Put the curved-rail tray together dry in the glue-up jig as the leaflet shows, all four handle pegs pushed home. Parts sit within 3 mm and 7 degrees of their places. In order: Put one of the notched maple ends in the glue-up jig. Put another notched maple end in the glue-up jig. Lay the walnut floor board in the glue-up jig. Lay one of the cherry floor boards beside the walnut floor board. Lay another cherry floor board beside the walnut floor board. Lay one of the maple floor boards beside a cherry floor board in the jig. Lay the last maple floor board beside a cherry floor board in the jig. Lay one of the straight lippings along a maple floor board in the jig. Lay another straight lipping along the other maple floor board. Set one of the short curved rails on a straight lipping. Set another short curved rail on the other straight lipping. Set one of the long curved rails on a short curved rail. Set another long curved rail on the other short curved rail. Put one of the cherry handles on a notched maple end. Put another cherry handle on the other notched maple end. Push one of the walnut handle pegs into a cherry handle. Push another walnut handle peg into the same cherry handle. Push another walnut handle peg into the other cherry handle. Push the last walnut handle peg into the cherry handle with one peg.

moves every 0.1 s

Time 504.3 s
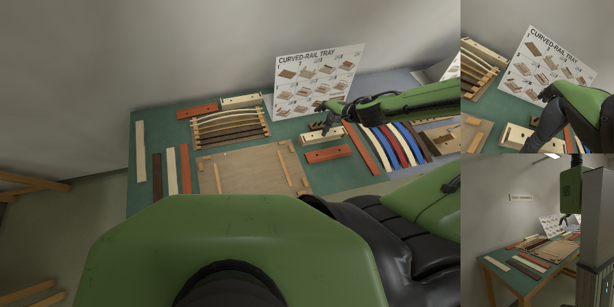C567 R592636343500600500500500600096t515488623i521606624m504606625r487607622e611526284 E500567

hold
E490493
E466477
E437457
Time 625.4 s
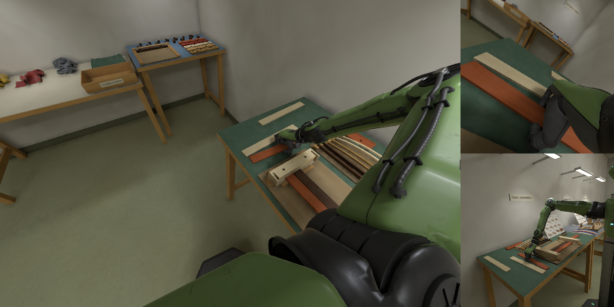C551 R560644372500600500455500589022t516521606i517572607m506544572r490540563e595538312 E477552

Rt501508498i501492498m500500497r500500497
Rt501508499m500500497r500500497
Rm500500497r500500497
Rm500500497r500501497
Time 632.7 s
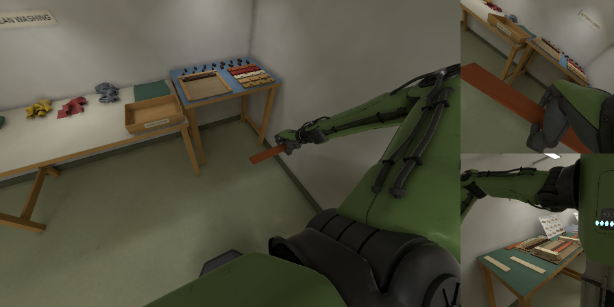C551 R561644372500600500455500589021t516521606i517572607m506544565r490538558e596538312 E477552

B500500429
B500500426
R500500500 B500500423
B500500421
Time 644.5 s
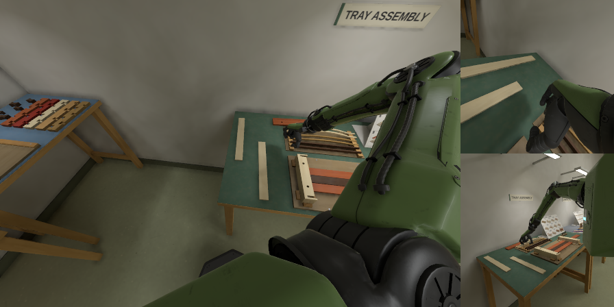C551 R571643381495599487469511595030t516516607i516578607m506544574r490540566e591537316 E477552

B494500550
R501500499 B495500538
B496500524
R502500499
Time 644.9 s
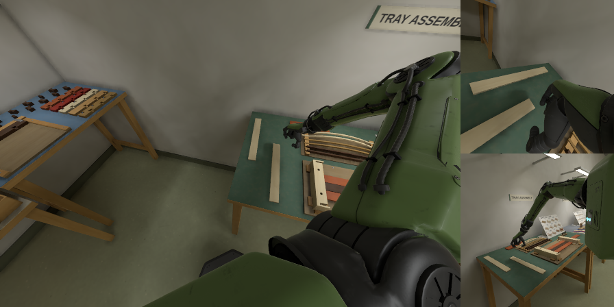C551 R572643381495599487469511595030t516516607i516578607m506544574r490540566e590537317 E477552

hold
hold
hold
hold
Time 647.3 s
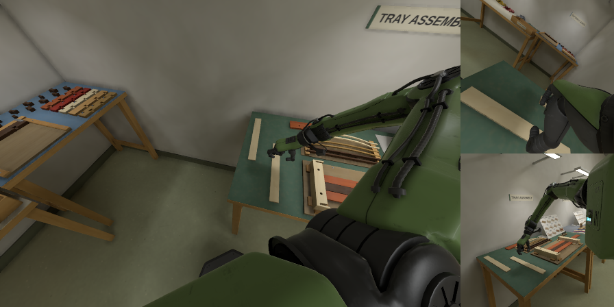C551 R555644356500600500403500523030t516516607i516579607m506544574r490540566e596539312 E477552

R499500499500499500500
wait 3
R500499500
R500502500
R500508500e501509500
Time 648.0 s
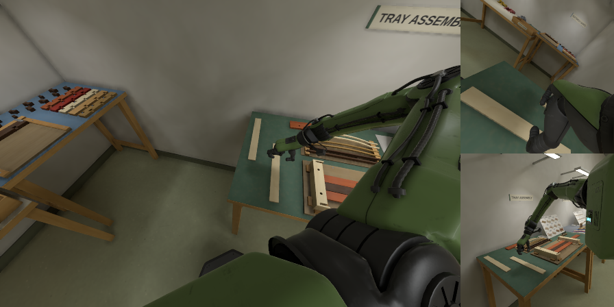C551 R555644355500600500402500522030t516516607i516579607m506544574r490540566e596539312 E477552

R500517500e500516500
R500523500e500522500
R499527500e500524500
R499527501e500523500
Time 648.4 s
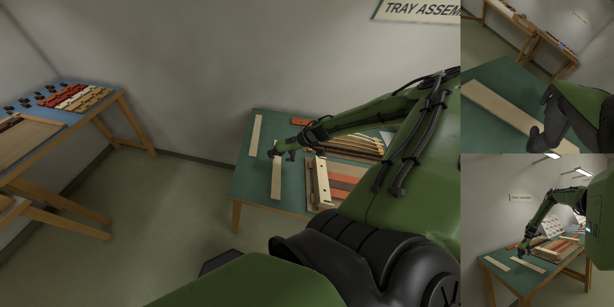C551 R555644355500600500402500522030t516516607i516579607m506544574r490540566e596541312 E477552

R499523501e500522500
R499517501e500520500
Re500511500
hold
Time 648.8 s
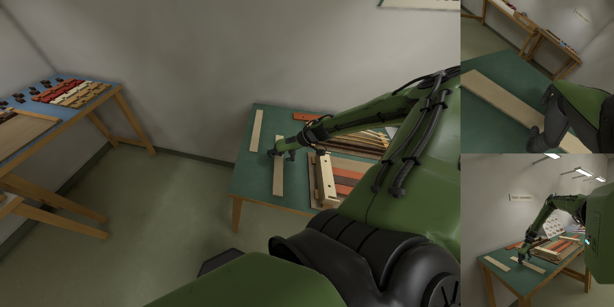C551 R555644355500600500402500522030t516516607i516579607m506544574r490540566e596539312 E477552

R500499499
hold
hold
R500501500
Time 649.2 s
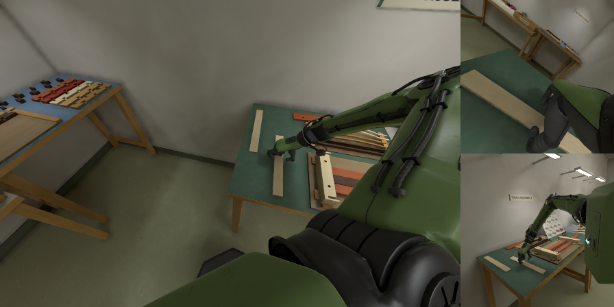C551 R555644355500600500402500522030t516516607i516579607m506544574r490540566e596539312 E477552

R500505500e500506500
R500511500e500513500
R500516501e500517500
R499515501e500516500
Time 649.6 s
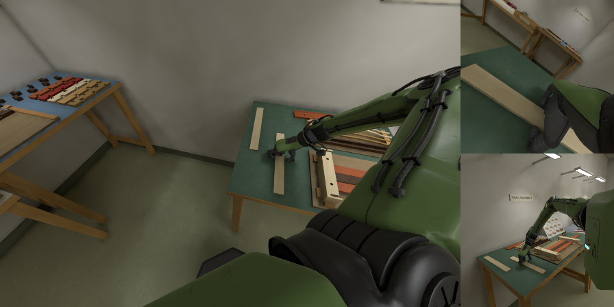C551 R555644355500600500402500522030t516516607i516579607m506544574r490540566e596539312 E477552

R499508500e500510500
hold
R500502499
hold
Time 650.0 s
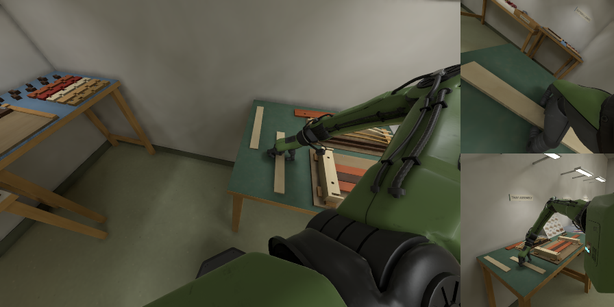C551 R555644356501600500402501522030t516516607i516579607m506544574r490540566e596539312 E477552

hold
Rt500502499i500497500
Rt501505499i501495500
hold
Rt501505500i501495501
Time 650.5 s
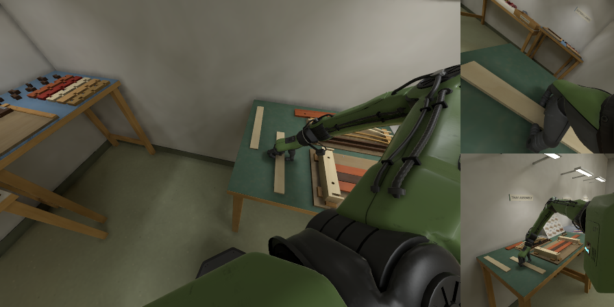C551 R555644356500600500402500522024t517520606i517574607m506544574r490540566e596539312 E477552

R501501499i500496501
Rt500498500i500500501
Rt500500499i500498499r500500499
Rt500504499i501495499m500500497r500500497
Rt500507499i501493498
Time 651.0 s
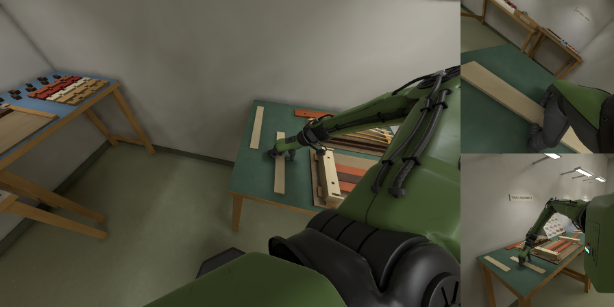C551 R555644355500600500402500522022t517521606i517572607m506544573r490540565e596539312 E477552

Rm500500497r500500497
Rt501507498i501492498m500500497r500500497
Rm500500497r500500497
Rm500500497r500500497
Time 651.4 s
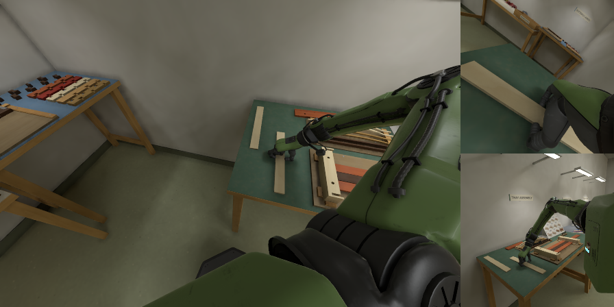C551 R555644355500600500402500522021t517521606i517572607m506544569r490540561e596539312 E477552

Rm500500497r500498499
Rr500498499
hold
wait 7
R500500499
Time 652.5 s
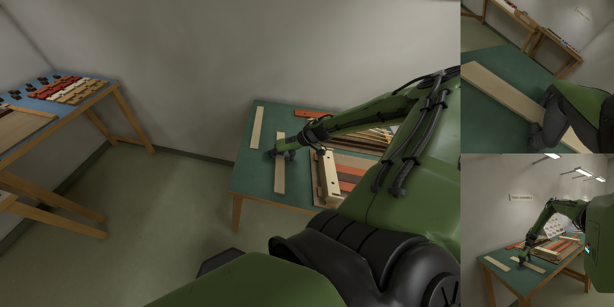C551 R555644355500600500402500522021t517521606i517572607m506544566r490538559e596539312 E477552

R500494499e501495499
R500486500e501486500
R500478500e500480500
R500472499e500477500
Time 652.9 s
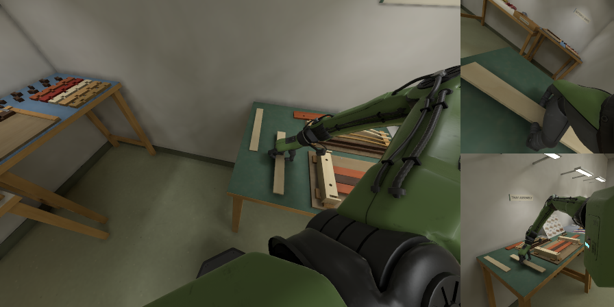C551 R555644355500600500402500522021t517521606i517572607m506544566r490538559e596539312 E477552

R500470499e500476500
R500474499e500477500
R500475498e500478500
R501476498e500478500
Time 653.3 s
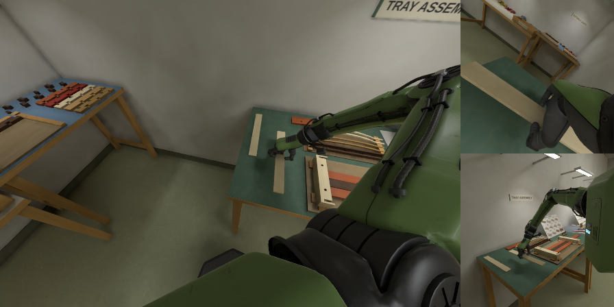C551 R555643356499600499402499521021t517521606i517572607m506544566r490538559e596539312 E477552

R501479498e500479500
R501486498e500484500
hold
hold
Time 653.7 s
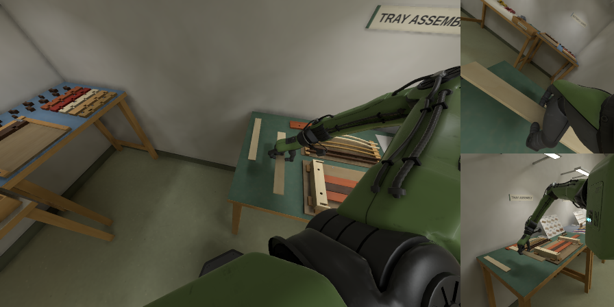C551 R555644355500600500402500522021t517522606i517572607m506544566r490538559e596539312 E477551

hold
hold
R499499500
B500500499
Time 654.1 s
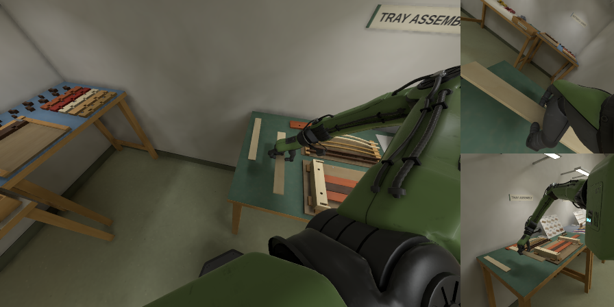C551 R555644355500600500402500522021t517522606i517572607m506544566r490538559e596539312 E477552

B498500490
B496500477
B493500463
R502499498 B491500451
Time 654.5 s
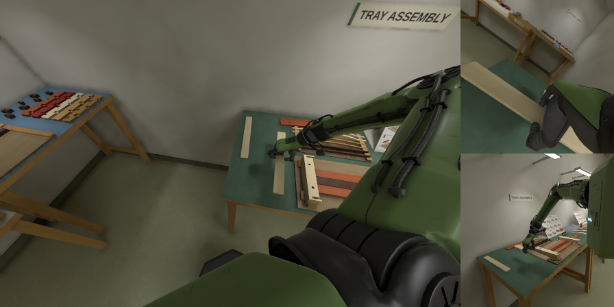C551 R555644355500600500402500522021t517522606i517572607m506544566r490538559e594539313 E477552

B490501441
R501500499 B489501433
B487501428
B486501426
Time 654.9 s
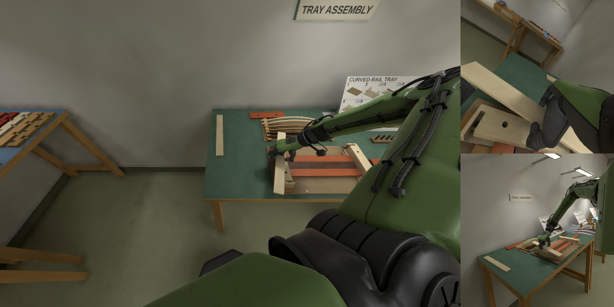C551 R555644355500600500402500522021t517522606i517572607m506544566r490538559e596539311 E477552

B487501426
B488501429
B488501434
B489501441
